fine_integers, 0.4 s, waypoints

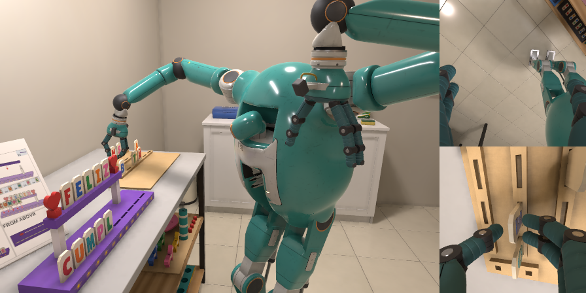R 401 -616 81, 18 -16 -97, -72 65 -24, 22, tips 0 -20 146, 12 19 146, -12 19 146. L 272 354 325, 0 0 -100, 0 -100 0, 126, tips 0 75 145, 12 -74 147, -12 -74 147. Base. Camera 747 715 488, -54 -80 -27, -83 56 0
40088,-61557,8138,-12285,27621,-3418,2200,0,-2018,14555,1152,1892,14631,-1151,1891,14639,27224,35405,32532,31410,27,15,12610,0,7514,14544,1151,-7405,14655,-1152,-7405,14655,0,0,0

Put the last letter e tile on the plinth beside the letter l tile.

40155,-61489,7756,-12289,27622,-3417,666,0,-1130,14556,1152,1204,14634,-1151,1095,14643,27234,35402,32522,31411,26,8,12610,0,7514,14544,1151,-7405,14655,-1151,-7405,14655,-4,-3,1
